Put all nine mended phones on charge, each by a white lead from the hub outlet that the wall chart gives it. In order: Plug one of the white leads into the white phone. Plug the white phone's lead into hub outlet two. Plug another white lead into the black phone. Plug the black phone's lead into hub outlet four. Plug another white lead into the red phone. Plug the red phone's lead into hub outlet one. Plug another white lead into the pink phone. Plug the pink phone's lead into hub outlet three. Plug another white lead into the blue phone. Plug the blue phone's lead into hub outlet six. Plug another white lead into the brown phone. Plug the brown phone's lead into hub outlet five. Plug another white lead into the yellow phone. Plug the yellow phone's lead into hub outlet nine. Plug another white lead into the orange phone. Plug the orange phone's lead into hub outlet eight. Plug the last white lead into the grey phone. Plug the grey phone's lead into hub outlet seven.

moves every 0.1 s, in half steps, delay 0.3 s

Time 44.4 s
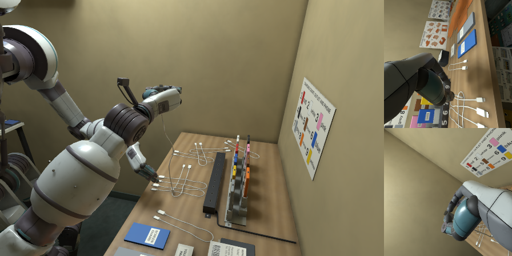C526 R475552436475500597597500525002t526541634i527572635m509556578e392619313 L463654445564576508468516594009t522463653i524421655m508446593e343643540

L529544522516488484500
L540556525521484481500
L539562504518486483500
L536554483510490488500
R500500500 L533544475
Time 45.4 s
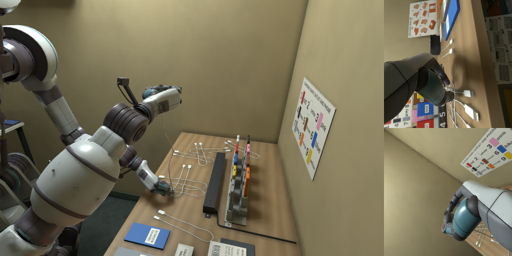C526 R475552436475500597597500525002t526541634i527572635m509556578e392619313 L478673446572563529458506591009t522463653i524421655m508446593e341650523

L506502501
hold
hold
hold
hold
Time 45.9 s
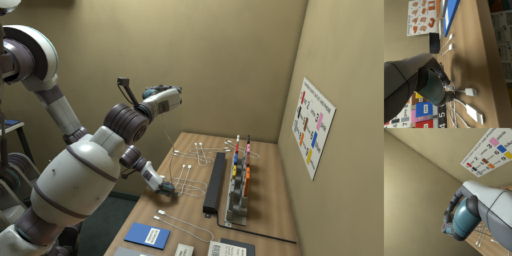C526 R475552436475500597597500525002t526541634i527572635m509556578e392619313 L482674447572563529459506591009t522463653i524421655m508446593e344650523

Rt499508497
L500498500498504502500
L498498502497512505500
L501496504493522507500
L501494504488536514500
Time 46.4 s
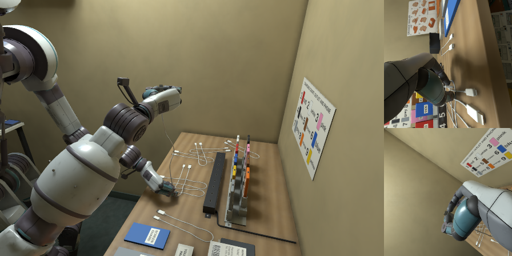C526 R475552436475500597597500525002t525542634i527572635m509556578e392619313 L482674447572563527460507591009t522463653i524421655m508446593e344650524

L501492508486542518500
L501494510486540518500
L501498508486538518500e593400600
L501496508490530514500e577414574
L503496506491520509500
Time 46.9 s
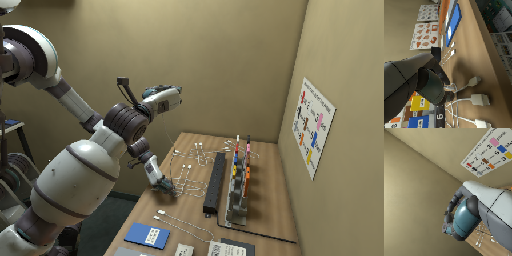C526 R475552437475500597597500525002t525542634i527573635m509556578e392619313 L481672446569572500487512598010t522464653i523421655m508446593e363632552

L501500504495512507500
hold
L500500500
hold
hold
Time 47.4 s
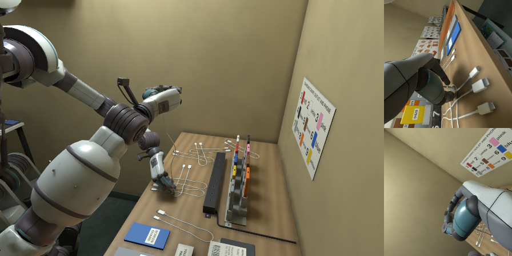C526 R475552436475500597597500525002t525542634i527573635m509556578e393619313 L481672447563577485502517598010t522464653i524421655m508446593e375618563

hold
L501502496510502501500t500496500i500502500
L501502492520506499500t500495500i500504500
L501500494514504500500t499495500
Lt500495500i501504500
